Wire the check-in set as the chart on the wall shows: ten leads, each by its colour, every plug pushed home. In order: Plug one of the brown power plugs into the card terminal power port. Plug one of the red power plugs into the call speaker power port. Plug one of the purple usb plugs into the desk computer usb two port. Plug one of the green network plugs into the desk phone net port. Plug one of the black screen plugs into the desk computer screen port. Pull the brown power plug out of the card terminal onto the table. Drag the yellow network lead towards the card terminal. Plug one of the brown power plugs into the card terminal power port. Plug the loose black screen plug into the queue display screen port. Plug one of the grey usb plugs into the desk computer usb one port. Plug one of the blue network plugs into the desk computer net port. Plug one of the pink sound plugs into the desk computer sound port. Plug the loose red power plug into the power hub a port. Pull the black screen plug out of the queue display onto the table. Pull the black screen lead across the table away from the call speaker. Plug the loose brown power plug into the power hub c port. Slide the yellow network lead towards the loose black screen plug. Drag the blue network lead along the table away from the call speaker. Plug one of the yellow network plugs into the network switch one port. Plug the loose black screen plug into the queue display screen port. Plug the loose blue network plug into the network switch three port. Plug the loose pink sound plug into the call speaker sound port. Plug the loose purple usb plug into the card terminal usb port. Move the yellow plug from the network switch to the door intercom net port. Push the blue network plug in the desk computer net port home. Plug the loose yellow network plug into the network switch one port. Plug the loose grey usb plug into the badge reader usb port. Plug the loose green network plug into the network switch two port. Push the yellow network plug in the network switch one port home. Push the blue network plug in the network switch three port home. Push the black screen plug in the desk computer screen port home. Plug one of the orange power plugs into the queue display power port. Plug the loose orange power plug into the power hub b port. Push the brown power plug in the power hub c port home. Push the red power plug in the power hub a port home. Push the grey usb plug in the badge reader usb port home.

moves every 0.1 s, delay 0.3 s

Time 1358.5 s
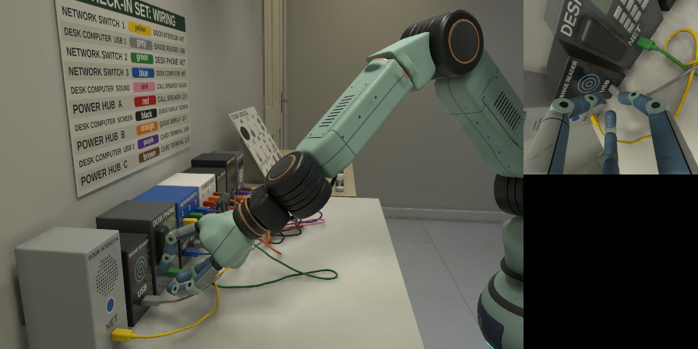C513 R462577405422562514560579488026t500479647i518510647m482510647e573489432

R497506501
R494512501
R492515501
R491514502
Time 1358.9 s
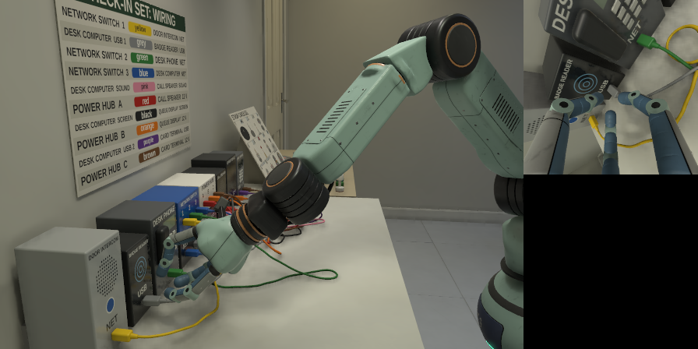C513 R462578405422561514560579488026t500479647i518510647m482510647e572490432

R491511502
R490507502
R491504502
R493501501
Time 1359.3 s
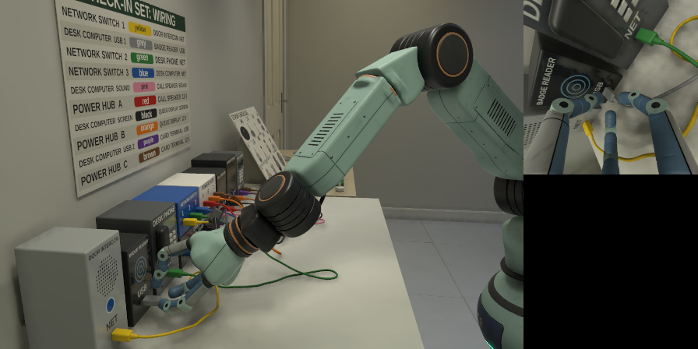C513 R459584406422561514560579488026t500479647i518510647m482510647e568495431

R496500500
hold
hold
Rt500504501i495497500m505497500
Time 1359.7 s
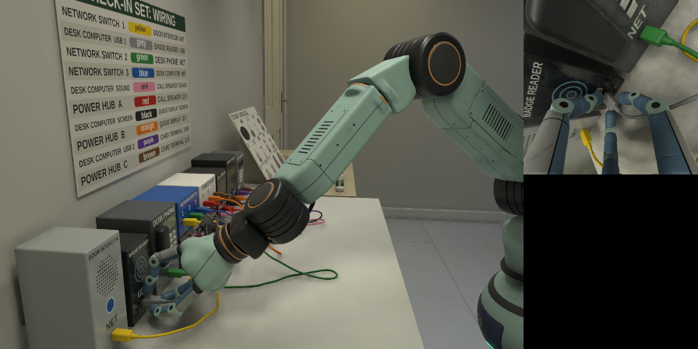C513 R455585407422561514560579488025t500480646i518510647m482510647e567497431

Rt500504500
R499501500t500505500i497499500m505497500
Rt500506500i500500499m501500500
Rt500505500
Rt500505500
